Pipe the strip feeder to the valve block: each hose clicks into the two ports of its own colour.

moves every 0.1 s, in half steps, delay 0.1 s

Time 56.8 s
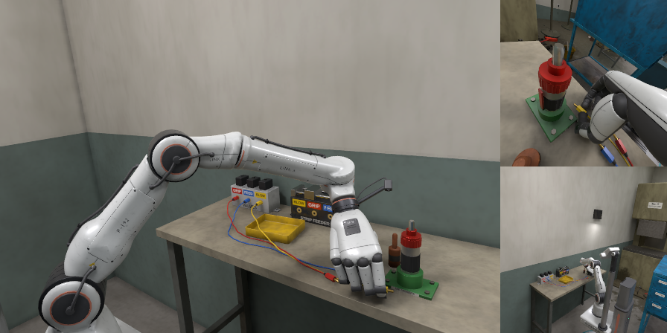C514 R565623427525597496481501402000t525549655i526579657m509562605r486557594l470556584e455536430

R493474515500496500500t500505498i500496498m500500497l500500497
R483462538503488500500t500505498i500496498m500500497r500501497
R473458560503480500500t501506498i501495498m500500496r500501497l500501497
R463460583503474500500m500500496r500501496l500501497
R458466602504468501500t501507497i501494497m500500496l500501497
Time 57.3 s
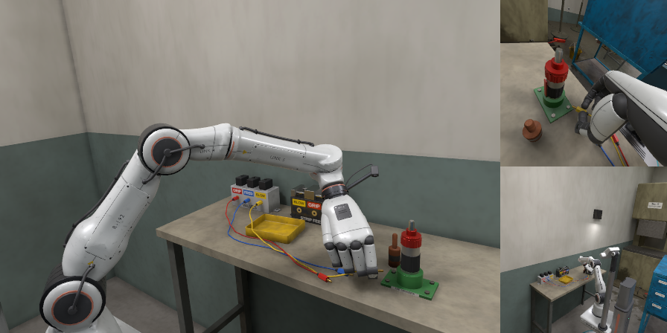C514 R561616437526597500493502400000t524550654i526577656m509562599r486558588l470557580e450532431

R453470611507464501500t501508497i501493497r499501497
R452472612507464501500
R450476614506464502500t501509496i501492496
R452480612506464502500t501510496i501491496
R450484614508464503500t502510495i502491495
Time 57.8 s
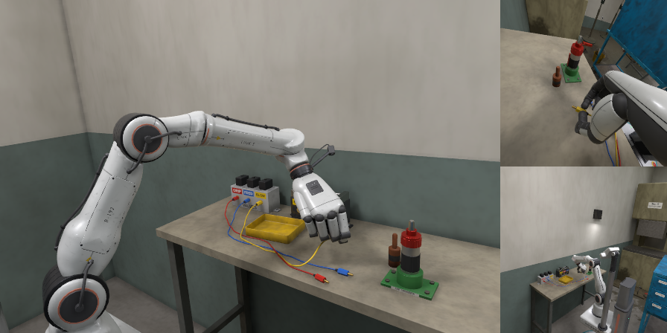C514 R549609469523597512526506404000t524550655i526577657m509562596r486559585l469557578e438525435

R448488614508464503500t502511495i502490495
R449494613508462503500
R446500613508462503500t502512494i502489494
R446508610508462503500
R445514607508462503500t502513493i502488493m500500499l501500499
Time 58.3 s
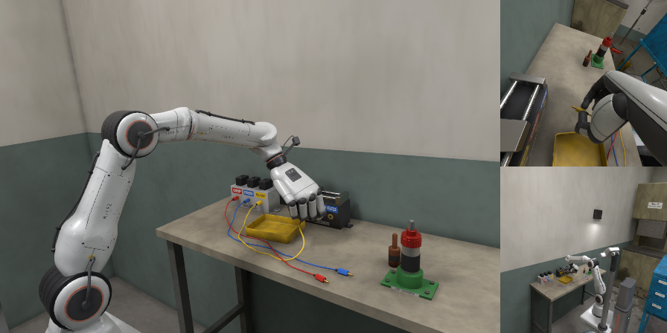C514 R535607502514596523557511419000t525550655i527577657m509562596r486559585l469557578e430524440

R450522595506466502500
R462526577506472502500t502515493i502487493r500501499
R478526557505480504500
R496520537503488502500t502516492i503486492m500501499r500501499l500500499
R501512518
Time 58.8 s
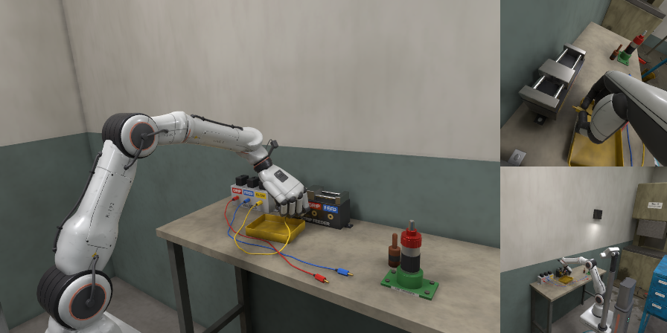C514 R525614525505596528576515437000t524551655i526577657m509562595r486559584l469557577e428526446

hold
Rt502517491i502484491m500500499r500500499l501501499
hold
Rt503518490i501483489m500500498r500500499
hold
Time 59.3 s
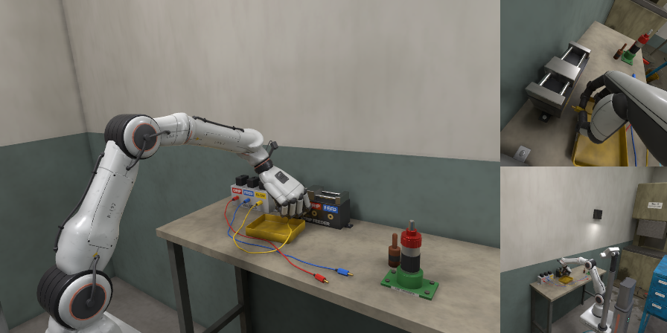C514 R525615526504596529577516438000t524551655i532576657m509563594r486559583l470558575e429526447

Rt505519490i500483489r500501499l500500499
R502498497
Rt505521489i504482489m500500499r500501498
hold
Rt505522488i504481488l501501499
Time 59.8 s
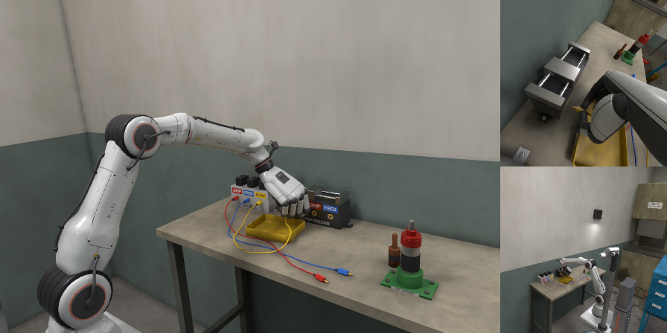C514 R526615526504596529577516438000t524551655i526577657m509563592r486561582l469558574e429526447

hold
R500500500t505523487i504480487m500501499r499500499
R505502504i504479486l500500499
R508502506500498500500
R508500506
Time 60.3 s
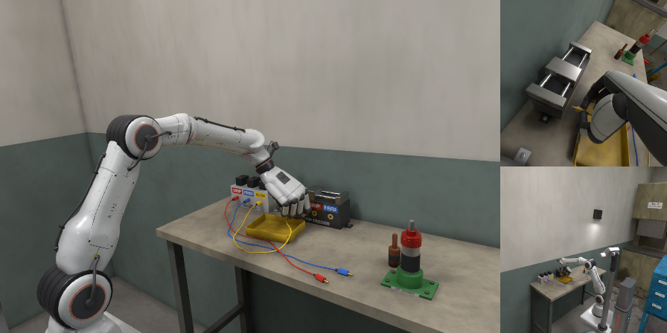C514 R526615527504596529577516438000t524551655i527577658m509564590r485560581l469559573e430527448

R508498506t505524486m500500499r500501499
R506498505
R505496504
R500496503
R500496503
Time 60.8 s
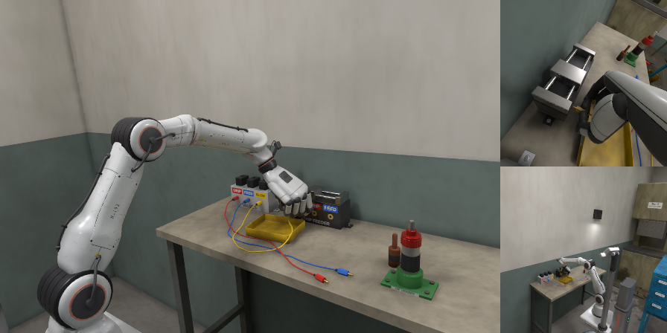C514 R528615528504596529577516438000t524551655i527577658m509564590r486561580l469559573e432529449

R502496504
R502496504
R503496505501500498500
R503498505
hold
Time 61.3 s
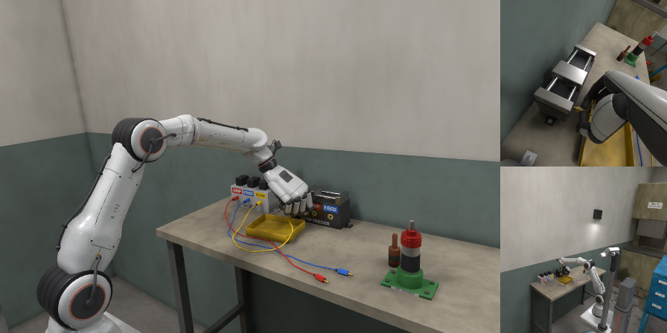C514 R529615529504596529577516438000t523551655i527577658m509564590r486561580l469559573e432529450

hold
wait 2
R506498505t507526485i505477484m500500499
R508498509t507528483i505475482
R508498512
R508498512
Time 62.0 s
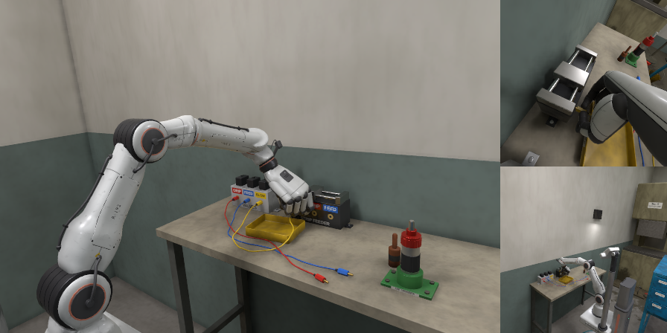C514 R529615530504596529577516438000t523551655i526577657m509564589r486561580l469559573e433530450

R512498514
R514498518t506527484i506473481
R514498518
R512498517
R512498517
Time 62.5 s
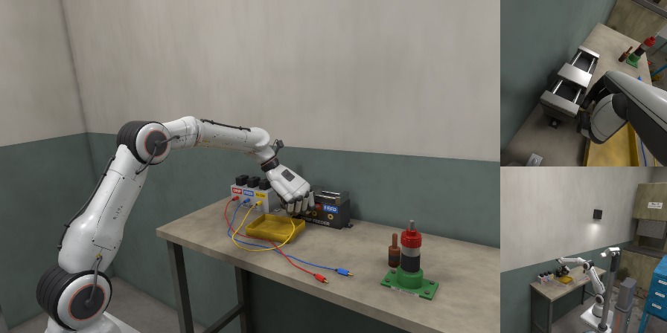C514 R531615531504595529577516438000t521552654i526577658m509564589r486561580l469559573e434531452

R512498520
hold
hold
hold
R504500508t505514493i503485491
R499498502t501500500i500499500
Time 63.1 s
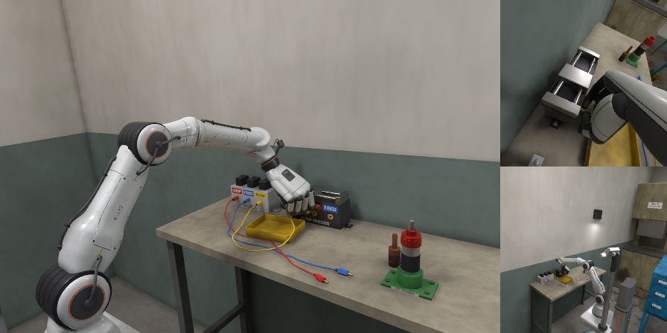C514 R531615532505595530576516437000t519552654i526577658m509564589r486561580l469559573e434532453

R500498500t500499500i500501500
R500496500t500498500i500501500
R496486492501502498500t500498500i500502500
R492474481505508494500t500497500i500503500
R489466468511514486500t502492501i499511498m500499506r500497504l501498503
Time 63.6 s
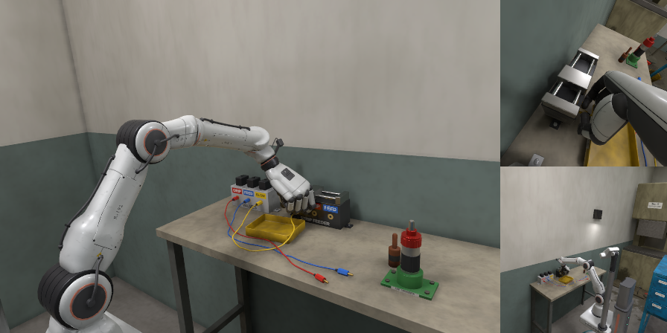C514 R531613531506595531576515437001t519549654i526580658m509564589r486561580l469559573e433530451

R491470457516520482500t504492500m500499508r500496505l501496505
R492476445521528481500t504496500m500499508r500496506l501498507
R494480434523534477500t503500500m500500509r500499508l501499504
R493482423523540477500m500499508l501500503
R491486411522544482500r500501505l501500502
